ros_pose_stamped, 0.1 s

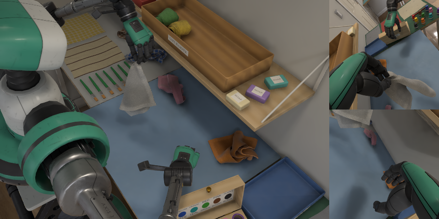R 333 -232 192, 13 12 -98, 73 66 17, 52, tips 15 13 124, 21 80 125, 4 81 125, -13 81 121, -28 83 109. L 390 111 388, -1 1 -100, -13 99 1, 2, tips 19 -42 123, 21 -59 125, 4 -59 124, -12 -54 122, -27 -56 109. Base. Camera -26 -653 1092, 38 55 -75, 83 -56 1
right_pose: {position: {x: 0.3334, y: -0.2320, z: 0.1923}, orientation: {x: 0.404, y: 0.911, z: 0.079, w: 0.036}}
right_gripper: {position: 0.0523}
right_thumb: {thumb_x: 0.0150, thumb_y: 0.0132, thumb_z: 0.1244}
right_index: {index_x: 0.0209, index_y: 0.0803, index_z: 0.1252}
right_middle: {middle_x: 0.0040, middle_y: 0.0807, middle_z: 0.1254}
right_ring: {ring_x: -0.0128, ring_y: 0.0810, ring_z: 0.1212}
right_little: {little_x: -0.0276, little_y: 0.0830, little_z: 0.1092}
left_pose: {position: {x: 0.3902, y: 0.1109, z: 0.3879}, orientation: {x: 0.063, y: -0.998, z: -0.005, w: 0.003}}
left_gripper: {position: 0.0018}
left_thumb: {thumb_x: 0.0188, thumb_y: -0.0421, thumb_z: 0.1227}
left_index: {index_x: 0.0207, index_y: -0.0593, index_z: 0.1252}
left_middle: {middle_x: 0.0039, middle_y: -0.0586, middle_z: 0.1242}
left_ring: {ring_x: -0.0123, ring_y: -0.0541, ring_z: 0.1220}
left_little: {little_x: -0.0275, little_y: -0.0563, little_z: 0.1095}
base: {forward: 0.0000, left: 0.0000, turn_left: 0.000}

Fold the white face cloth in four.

right_pose: {position: {x: 0.3334, y: -0.2321, z: 0.1923}, orientation: {x: 0.404, y: 0.911, z: 0.080, w: 0.036}}
right_gripper: {position: 0.0518}
right_thumb: {thumb_x: 0.0143, thumb_y: 0.0131, thumb_z: 0.1244}
right_middle: {middle_x: 0.0040, middle_y: 0.0806, middle_z: 0.1254}
right_ring: {ring_x: -0.0128, ring_y: 0.0815, ring_z: 0.1212}
right_little: {little_x: -0.0276, little_y: 0.0834, little_z: 0.1092}
left_pose: {position: {x: 0.3901, y: 0.1109, z: 0.3880}, orientation: {x: 0.063, y: -0.998, z: -0.005, w: 0.003}}
left_gripper: {position: 0.0000}
left_thumb: {thumb_x: 0.0168, thumb_y: -0.0528, thumb_z: 0.1185}
left_index: {index_x: 0.0209, index_y: -0.0502, index_z: 0.1221}
left_middle: {middle_x: 0.0042, middle_y: -0.0554, middle_z: 0.1229}
left_ring: {ring_x: -0.0123, ring_y: -0.0540, ring_z: 0.1220}
left_little: {little_x: -0.0274, little_y: -0.0571, little_z: 0.1095}
